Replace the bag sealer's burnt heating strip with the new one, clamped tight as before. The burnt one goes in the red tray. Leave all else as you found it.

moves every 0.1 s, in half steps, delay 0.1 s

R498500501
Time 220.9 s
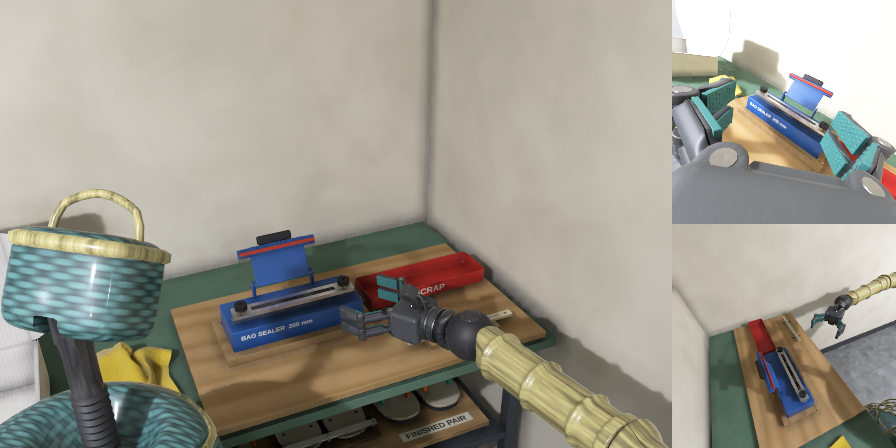C528 R506683528420507559559498581112e603672385

R499498503496504502500
R498496505492510506500
R498494510487516510500
R497494512482522513500
R497492517480524514500
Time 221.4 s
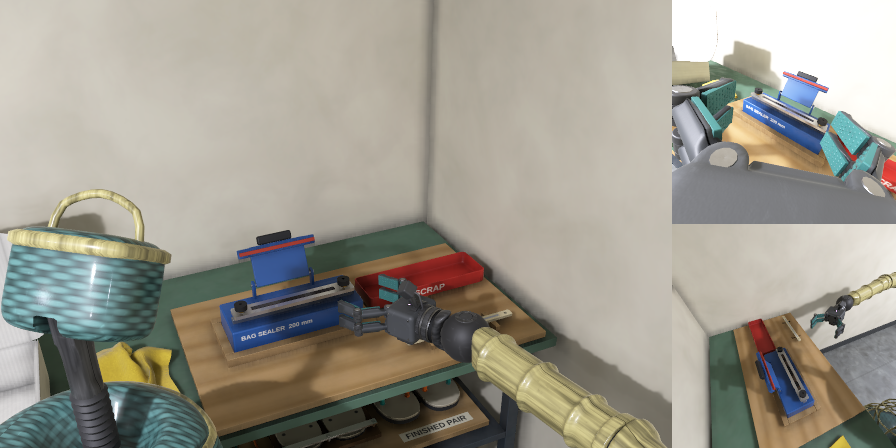C528 R506683530426508567567510573112e602670385

R497490517478526515500
R497492517478526515500
R496492515478526515500
R496494515478526515500
R497492517478528515500
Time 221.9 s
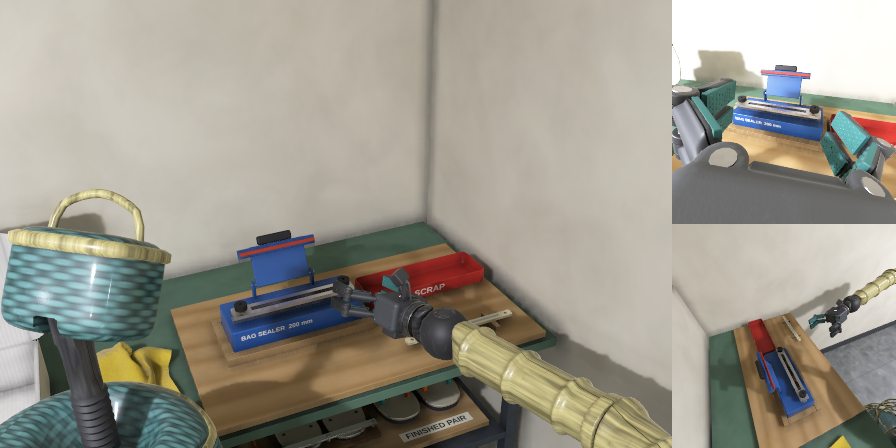C528 R505680534443514581579533551112e599658386

R497492517478528515500
R497492517478526515500
R496492515478526515500
R496492515478526515500
R494492516479526516500
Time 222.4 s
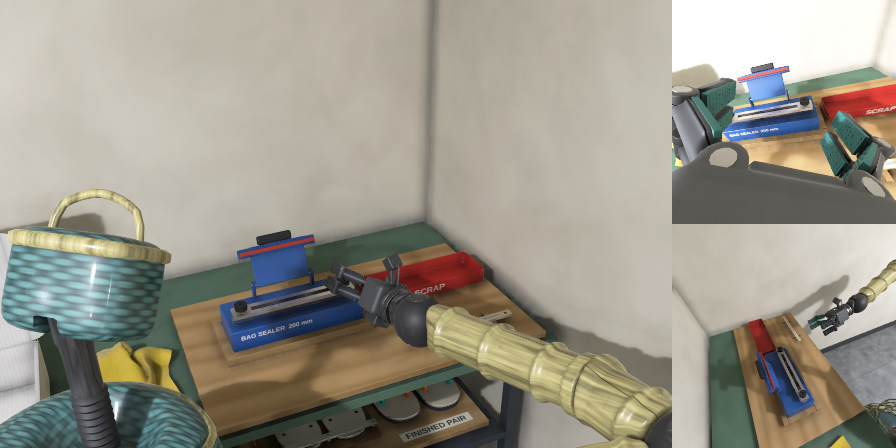C528 R505678539461525589582553521112e593640391

R495492518479526516500
R497492517478526515500e471440527
R496492515478528515500e478458530
R496494515478526515500e485472534
R496494515478526515500e488478536
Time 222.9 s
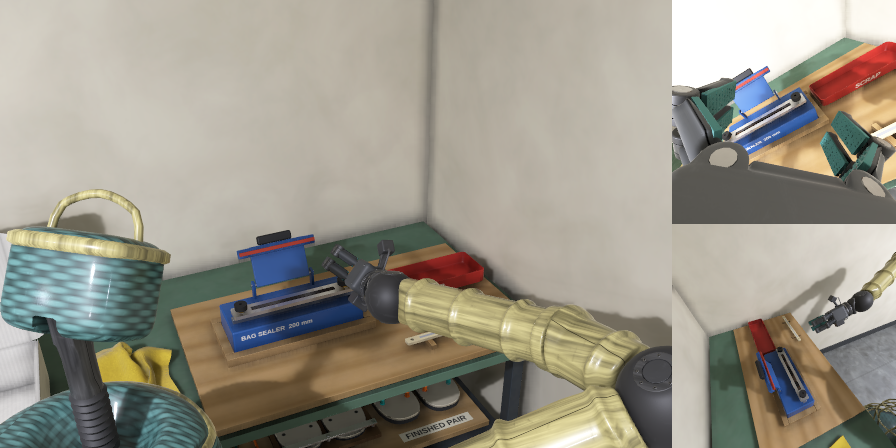C528 R504677543479539590575566489112e586626399

R497494517478526515500e491484542
R497494517478526515500e494492545
R497496517476526515500e497496550
R495496518476526515500e492492550
R493496519477524513500e477472546
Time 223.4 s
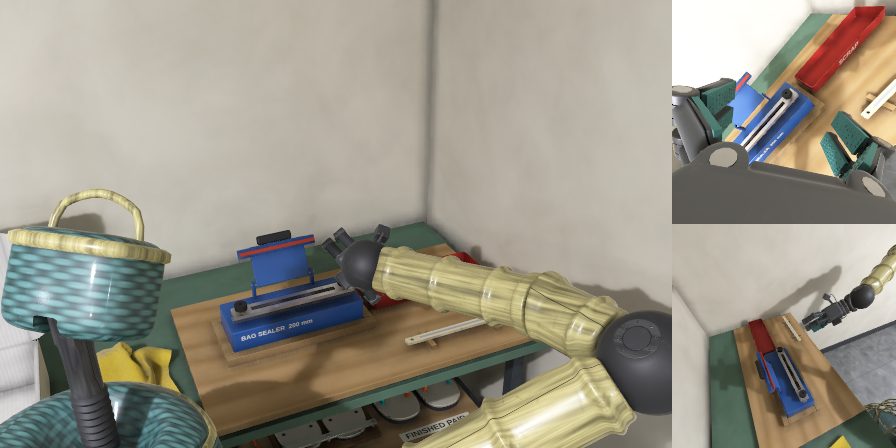C528 R504675548494556582558569457112e584623411

R493496519477524513500
R495496518477526513500
R496498520475526514500
R495500522475524514500
R495502522475524514492
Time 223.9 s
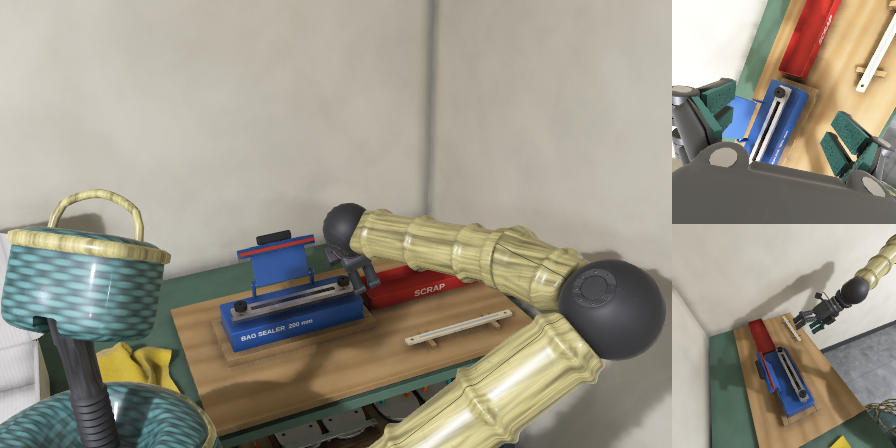C528 R503675553504573568536563431112e574612422

R494502525475524512500
R492504526473524513488
R493506528473522513500
R494508529473522513492
R494512534472520511500
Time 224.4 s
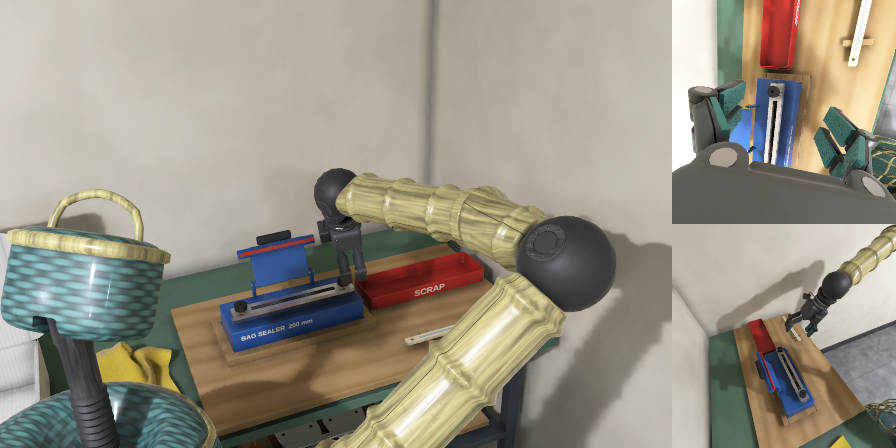C528 R502676560507589546511545411088e565606437

R489518538469518510489
R489524543468516508500
R489528547467514509489
R489530547467514509500
R489530547468512508495
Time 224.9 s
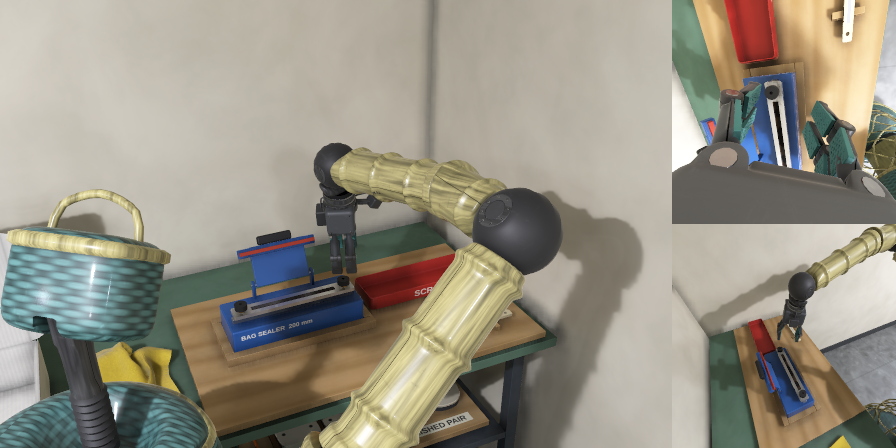C528 R499683572503599516494516401067e554607459

R492524539474510505500
R494518529482508504500
R495510518490504502500
R498504505496502500500
hold
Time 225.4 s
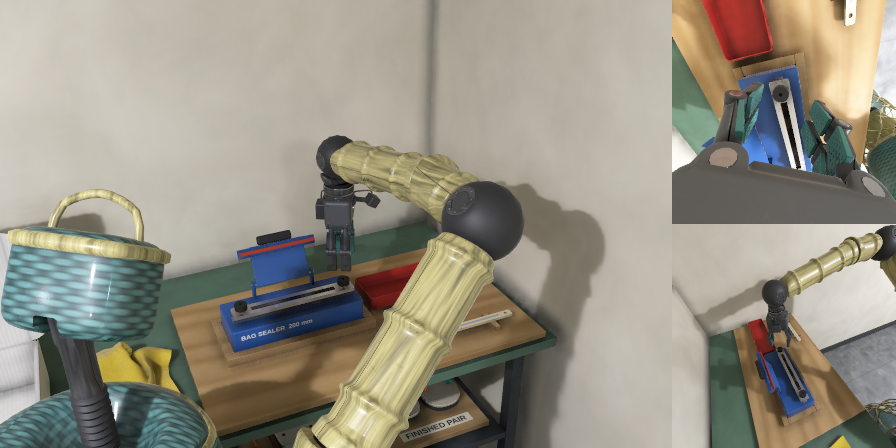C528 R498687579500600500487500401062e548611472

hold
R500502500500500500488
R502522504
R503542507500500500484
R503552507
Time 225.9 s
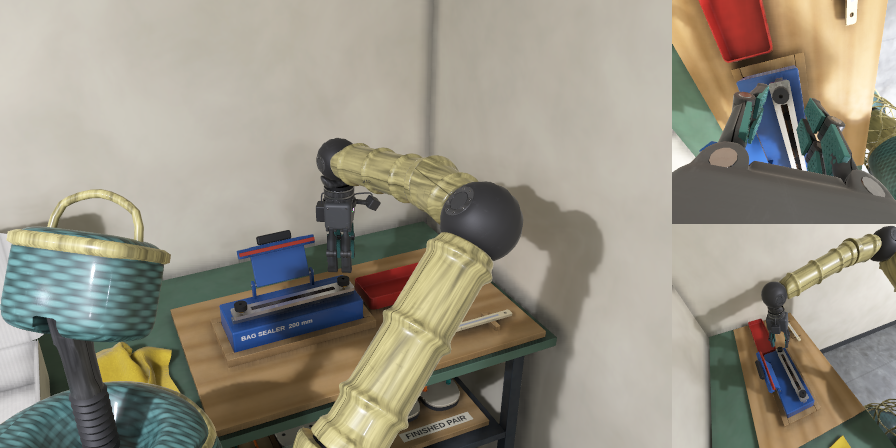C528 R498692579500600499487499401041e549613473

R503550505
R502542504
R501534502e510518508
R500520500e511512504
Re504504500
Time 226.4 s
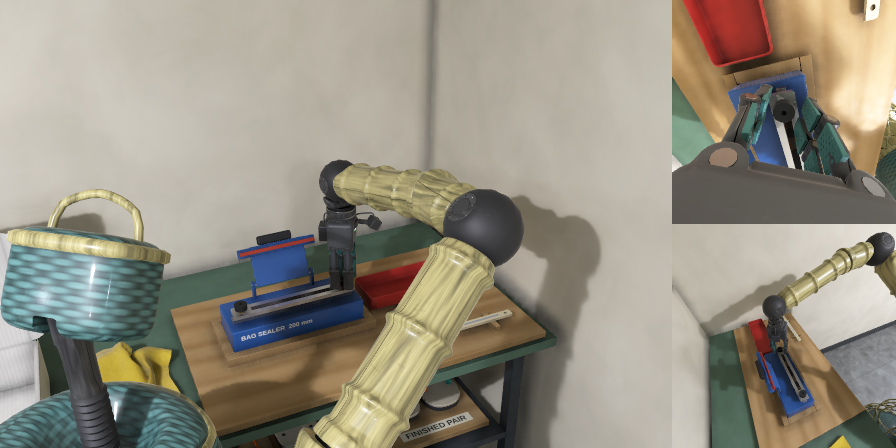C528 R499702580500600499487499401042e550617476

R497498499
hold
hold
hold
R500498500500500500460
R500500500500500500460
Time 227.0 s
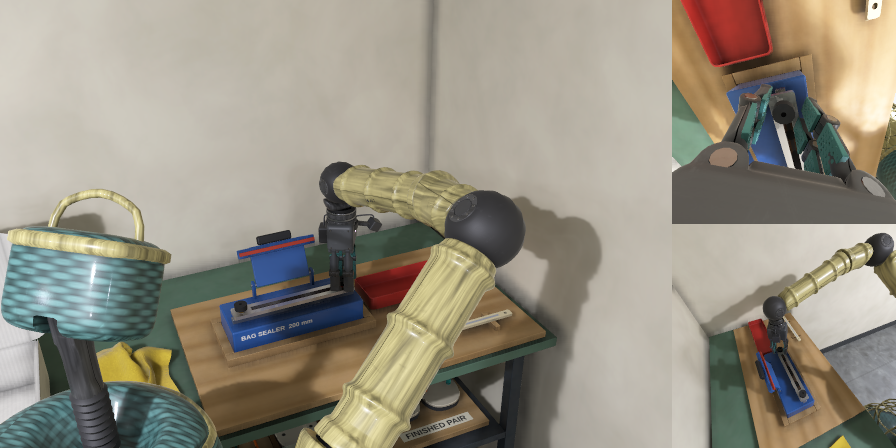C528 R499702580500600500487500401041e550617476

R500500500500500500463
hold
R500500500500476500500
R500500500502432499500
R500500500503402501500
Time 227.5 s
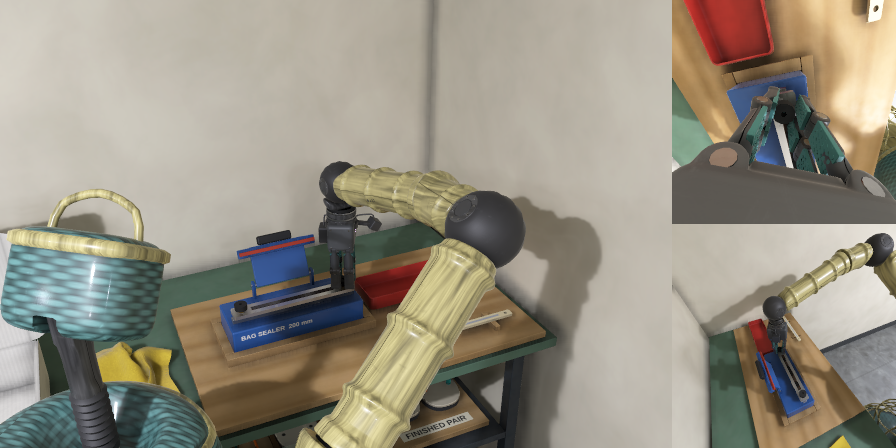C528 R498702580500600500501500400024e552619477

R500500500501392502500
R500500500500392500500
R500500500500392500500
R500500500501392502500
R500500500501392502500
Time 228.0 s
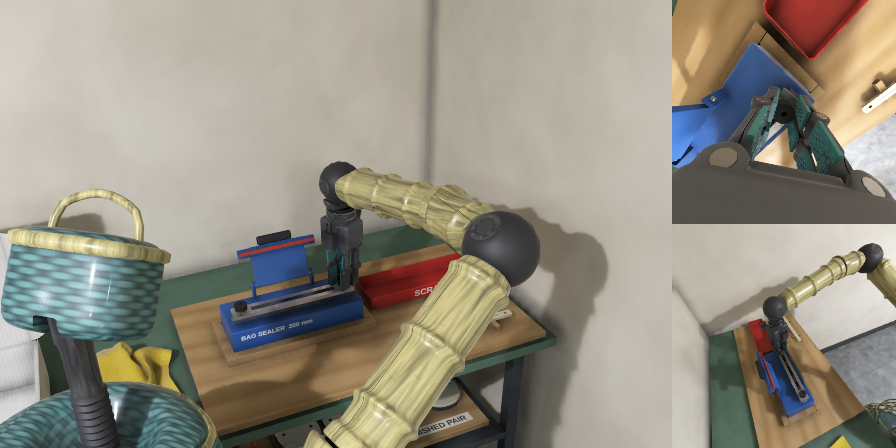C528 R498702580500600500585500448023e559630479

R502500499501392502500
R502500499501394502500
R502500499501394502500
R502500499500398500500
R502500499502398499500
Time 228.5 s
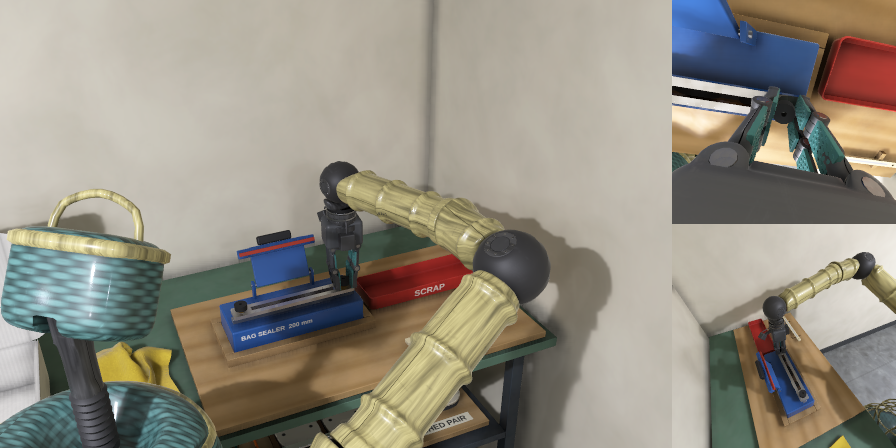C528 R498702580500600500590500544023e564638481

R502500499503396501500
R502500499500396500500e514534507
R502500499500396500500
R502500499500398500500
R502500499502398499500
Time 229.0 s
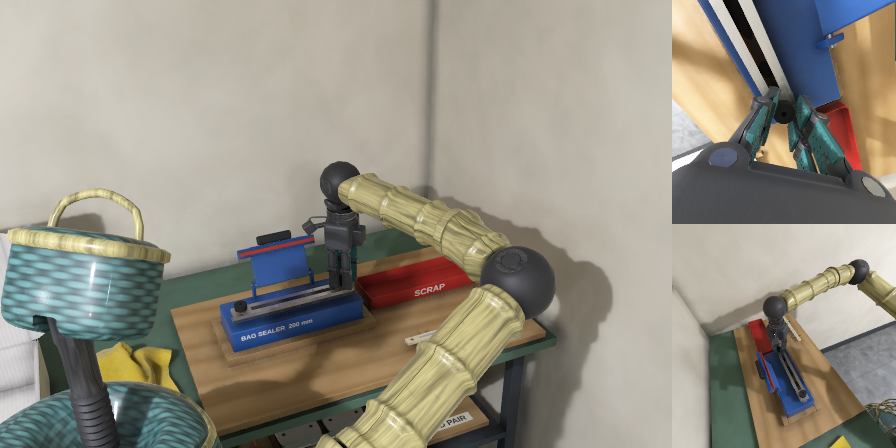C528 R498702580500600500514500599023e567646482

R502500499502396499500
R502500499502396499500
R502500499502398499500
R502500499503396501500e509528505
R502500499503396501500
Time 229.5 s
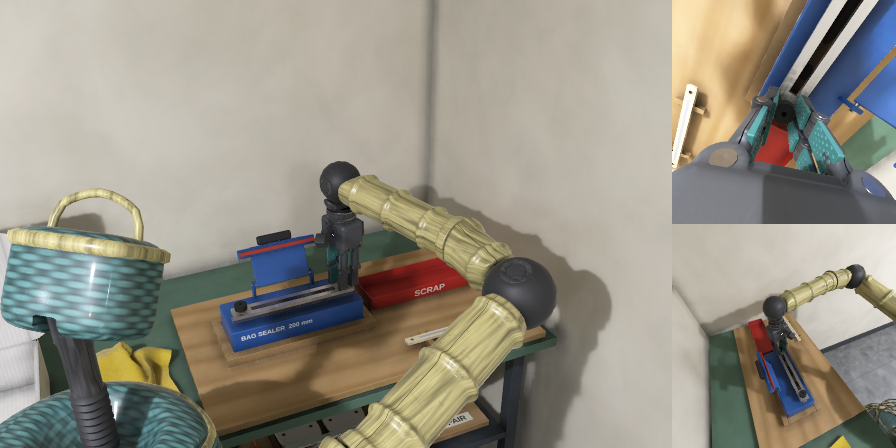C528 R498702580500600500427500568023e568653484

R502500499503396501500
R502500499500398500500
R502500499500424500500
R502500499500464500500
hold
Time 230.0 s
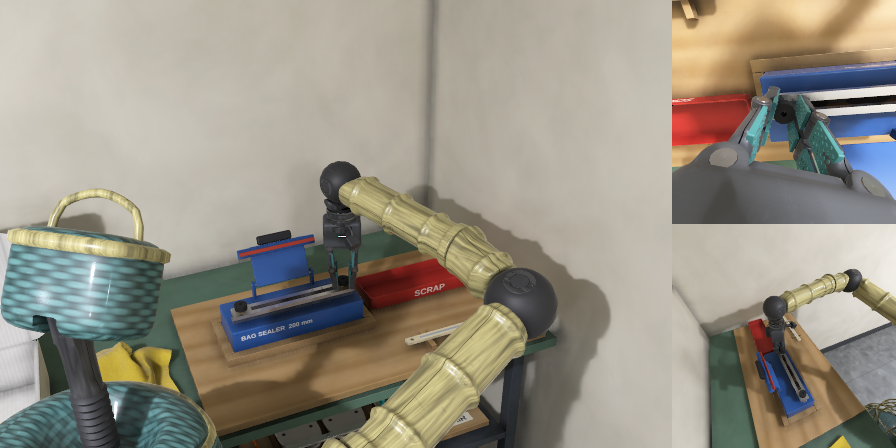C528 R498702580500600500400500491023e569657485

hold
R500500500500500500500
hold
hold
hold
R500500500500500500500
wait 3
R500500500500502500513
hold
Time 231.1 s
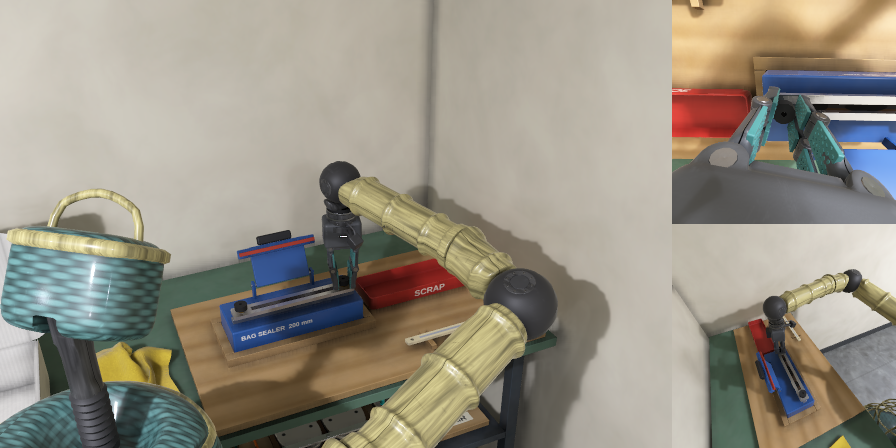C528 R498702580500600500401500489024e569656485

hold
hold
hold
R500500500500528500500
R500500500500564500500
R500498500500584500500
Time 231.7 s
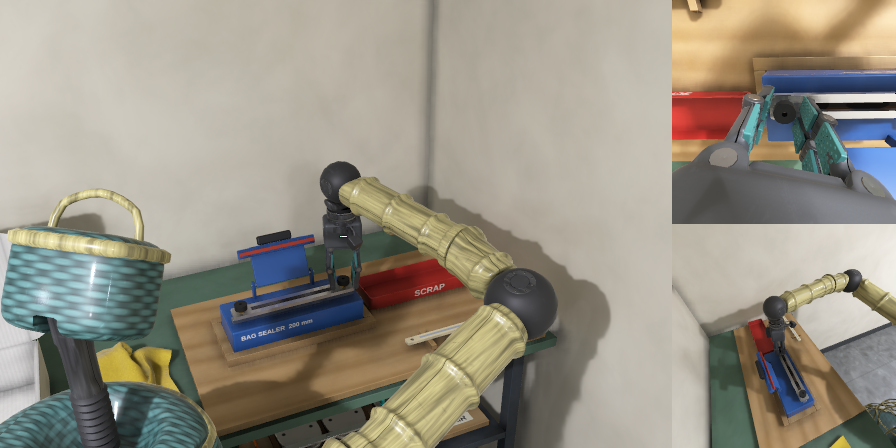C528 R498702580500600500400500505036e569655485

R499498498500594500500
R499498498498600501500
R498498501499606503500e497484495
R498498501500606500500
R500500500500606500500
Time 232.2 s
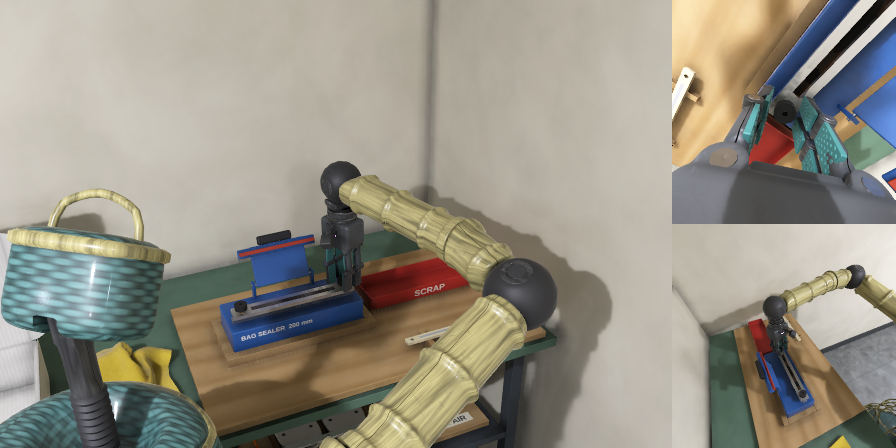C528 R498702581500600500444500583036e568649483

R500500500500606500500
R500498500500606500500
R497500499498606501500
R497498499500604500500e491478495
R498500501500606500500
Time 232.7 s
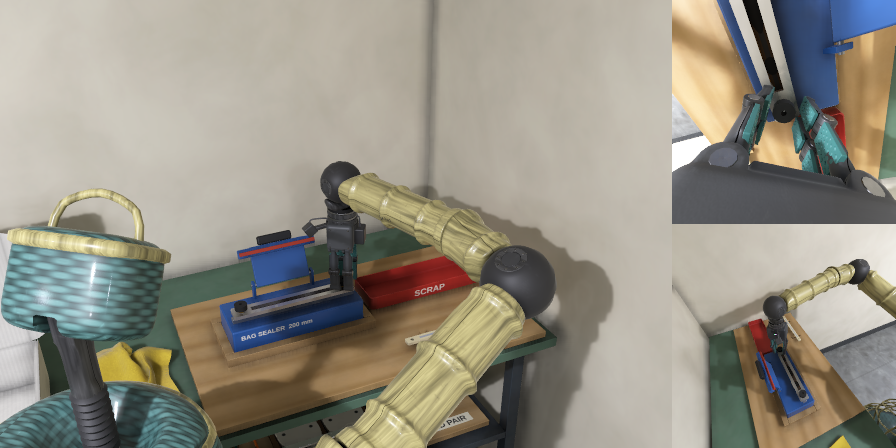C528 R498702580500600500538500592036e565642481

R498498501500606500500
R500498500498606501500
R499498498500606500500
R500500500500606500500
R498500501500606500500
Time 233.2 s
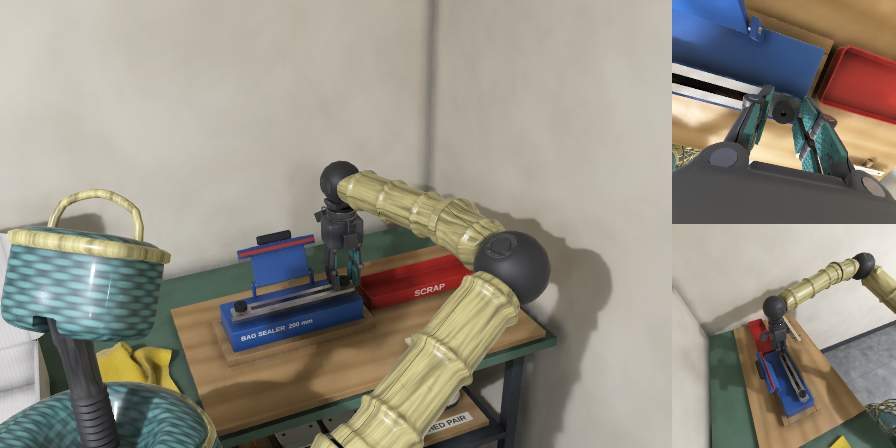C528 R498702580500600500598500518036e562634479

R498500501500606500500e485472496
R497498499500604500500
R500500500500604500500
R498498501498606501500
R498498501498608501500
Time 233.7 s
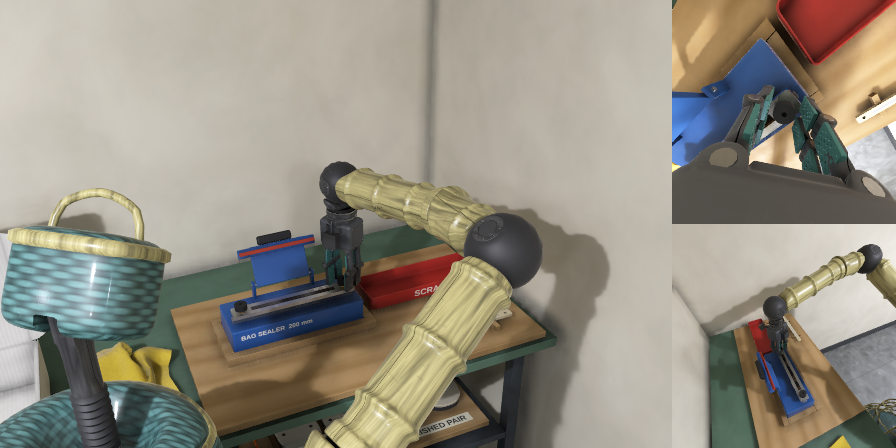C528 R498702580500600500568500427036e556625478

R497500499500608500500
R499500498500610500500
R497498499500610500500
R498498501500602500500
R500498500500566500500
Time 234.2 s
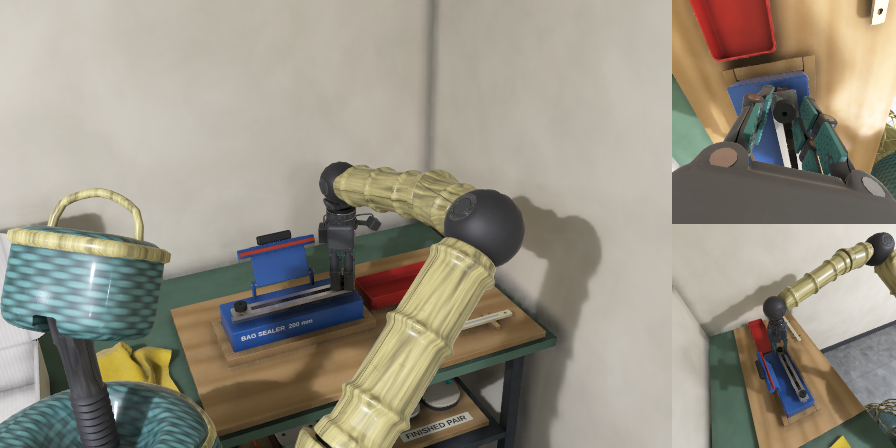C528 R498702580500600500474500404036e547613476

hold
hold
hold
R498500501499500498481
hold
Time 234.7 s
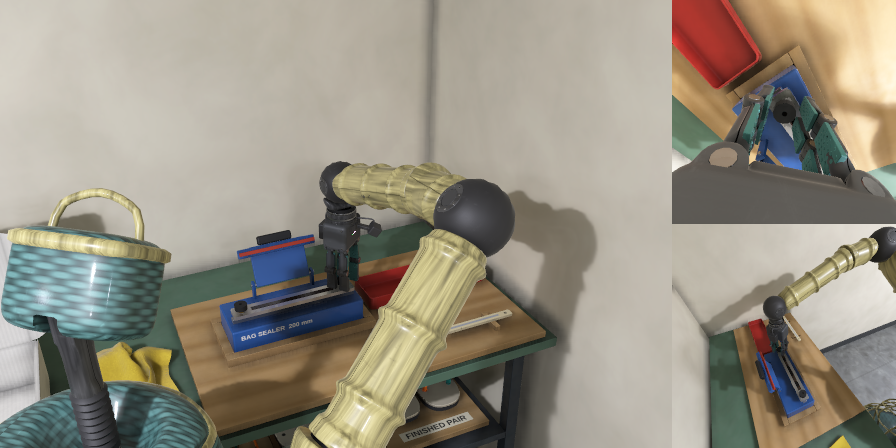C528 R498702580500600500455500410036e546612475

hold
hold
R500500500500492500500
R500500500500454500500
R500500500500412500490
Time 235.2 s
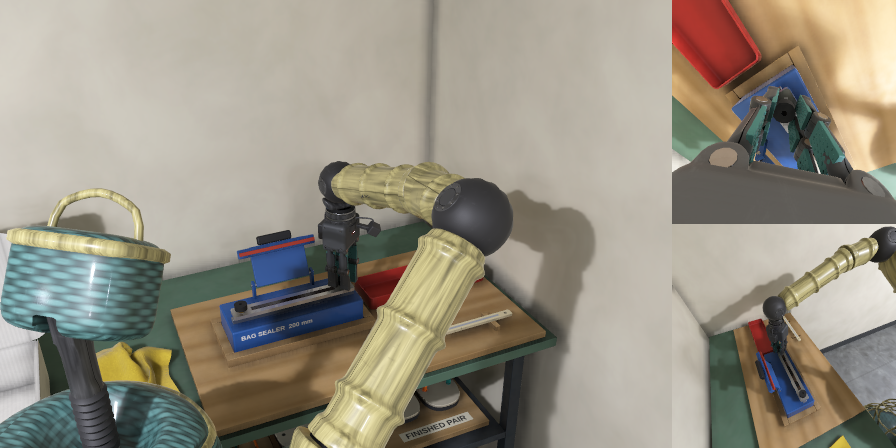C528 R498702580500600500461500408025e547613476

R500500500501392502500
R501500502501388502500
R501500502501390502500
R499500503501392502500
R499500503502392499500e530546508
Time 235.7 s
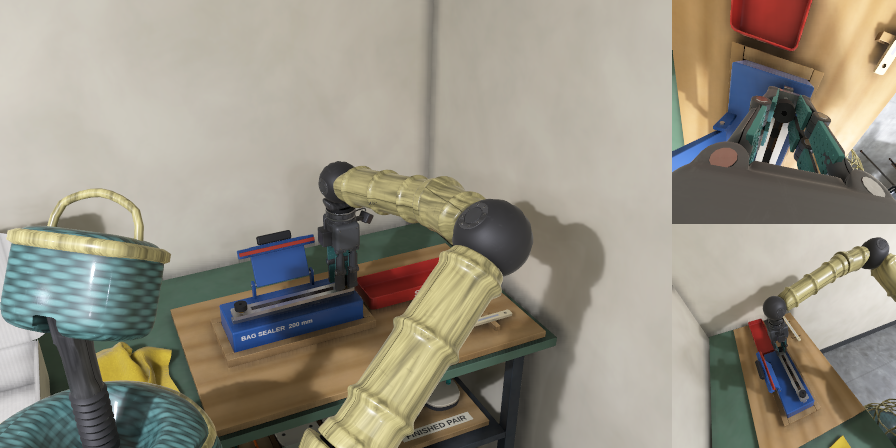C528 R498702580500600500555500417025e556624478

R499500503503392501500
R499500503501392502500
R499500503501394502500
R499500503501394502500
R499500503501394502500
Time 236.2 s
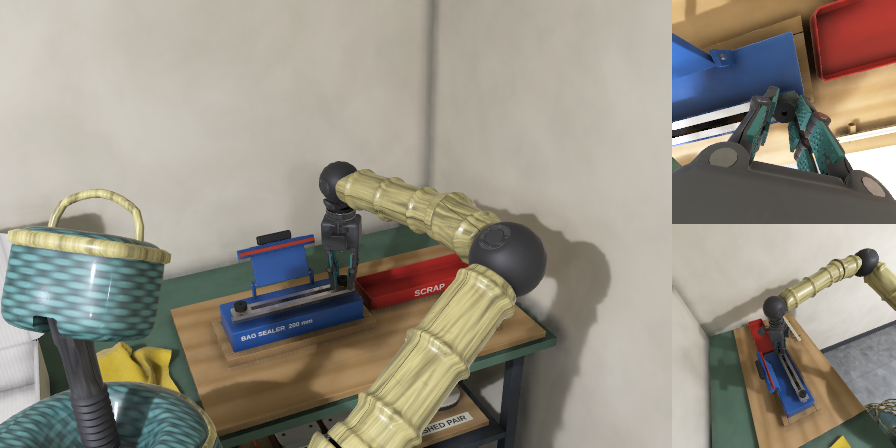C528 R498702580501600499600499502025e562634480

R499500503501392502500
R497498503501392502500
R497498503501392502500
R496498502501394502500
R496498502501392502500
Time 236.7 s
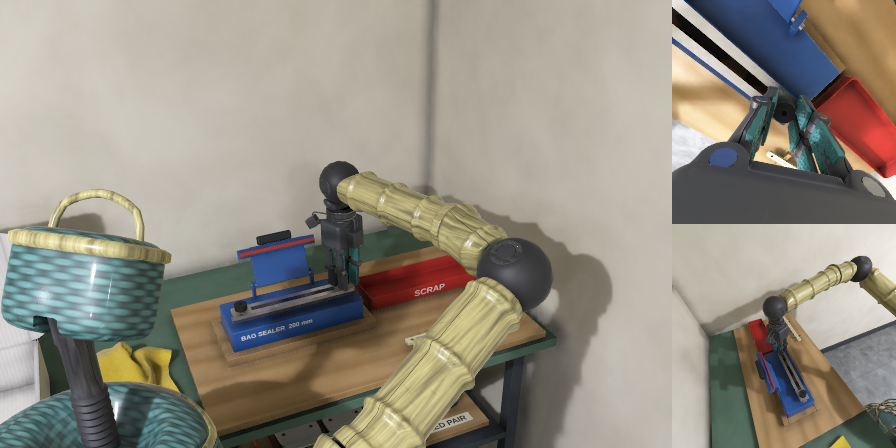C528 R498702580501600500553500585025e565642482

R496498502501392502500
R496498502501392502500
R497498499501394502500e512536508
R497498499501394502500
R497498499501392502500
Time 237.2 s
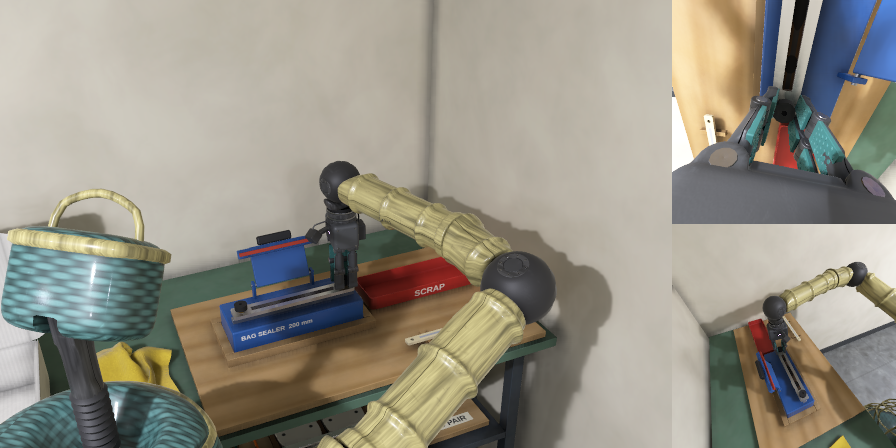C528 R498702581501600500457500590025e568650484

R497498499501392502500
R497498499501394502500
R497498499501396502500
R499498498501400502500
R499498498501428502500
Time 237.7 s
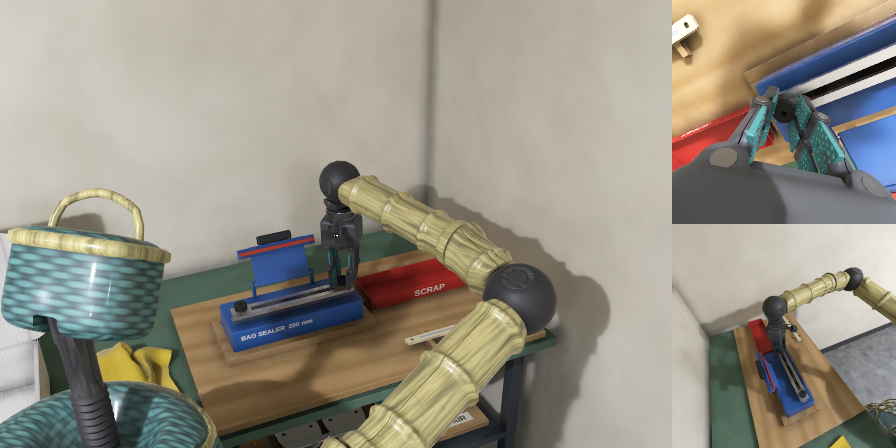C528 R498702581501600500401501513025e569655485

R499500498501470502500
hold
hold
R500500500500500500500
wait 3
R500500500500500500511
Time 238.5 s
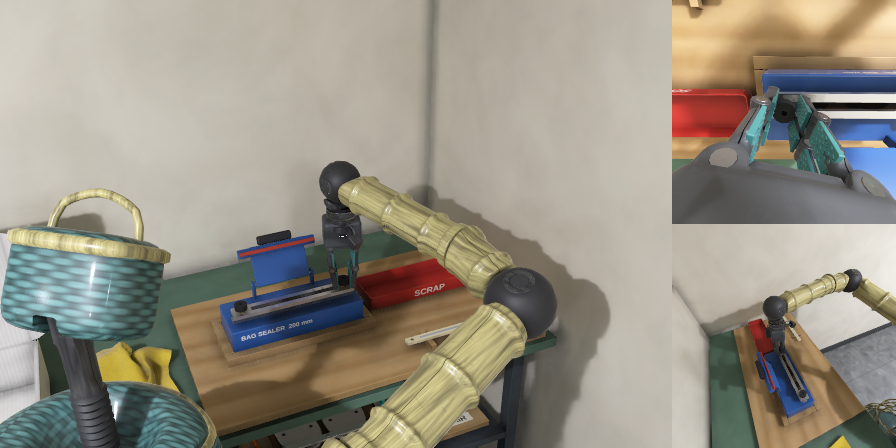C528 R498702581500600500400500490025e569656485

hold
hold
hold
R497498499500508500500
R499498498498544501500
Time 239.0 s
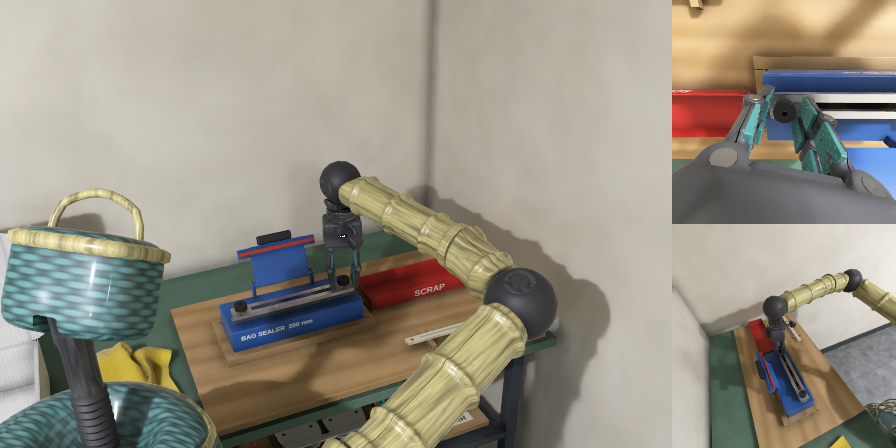C528 R498702581500600500400500493036e569656485

R499500498498580501500
R500500500500598500500
R499498498500604500500
R499498498500606500500e496480495
R500498500500606500500
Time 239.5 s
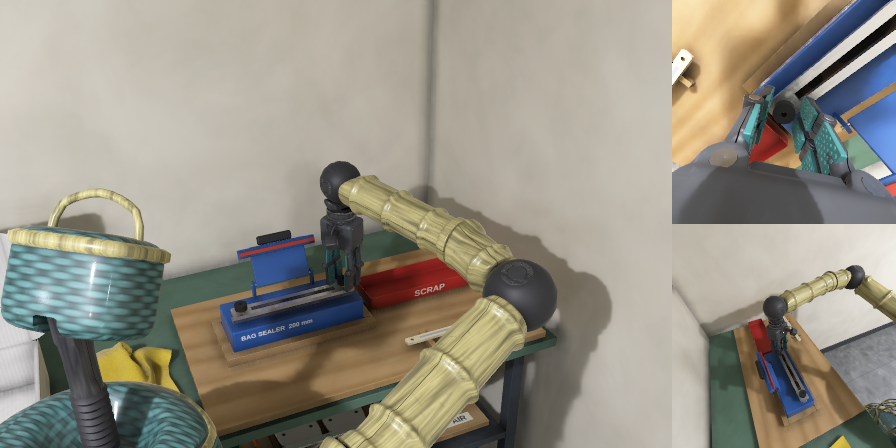C528 R498702580500600500431500572036e568650483

R498498501498606501500
R498500501498606501500
R498498501500604500500
R499500498500606500500
R500498500500606500500e494478492
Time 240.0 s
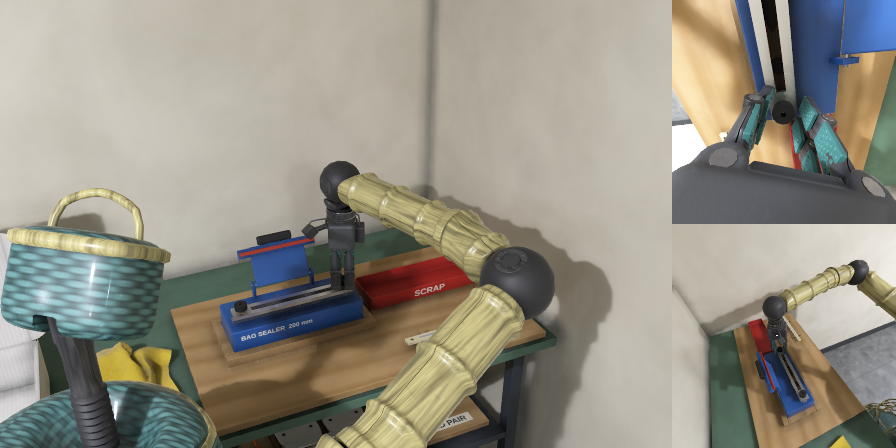C528 R498702580500600500524500597036e566643482

R500500500500606500500
R498500501500606500500
R497498499500606500500
R497498499500604500500
R500500500500604500500
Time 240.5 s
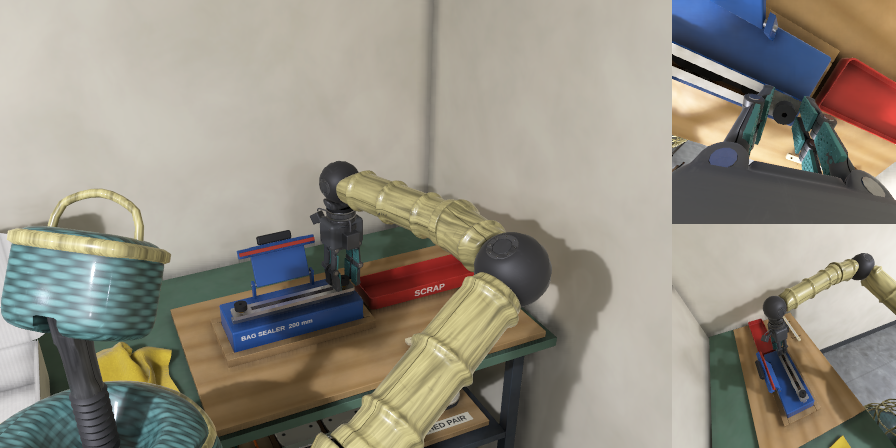C528 R498702580500600500594500533036e562635480

R500498500498606501500
R498498501498606501500e484472494
R498498501500604500500
R500500500500606500500
R499498498500608500500
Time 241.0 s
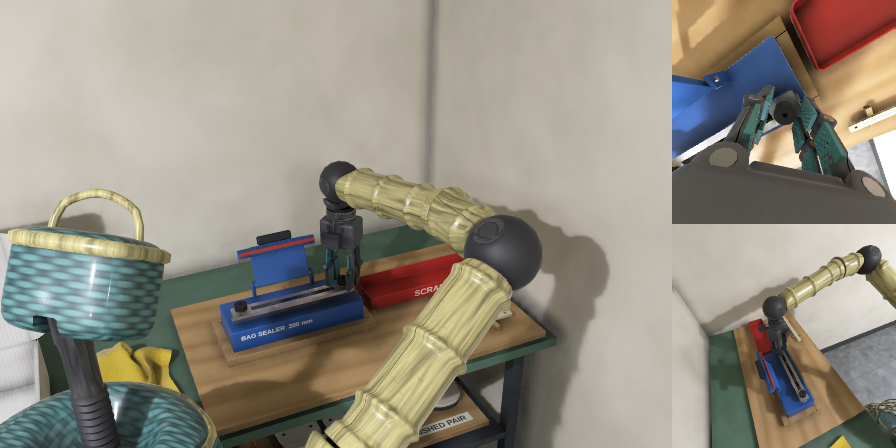C528 R498702581500600500579500438036e557627478

R497500499500610500500
R498500501500610500500
R500498500500610500500
R500498500498612501500
R498500501498608501500e465462496
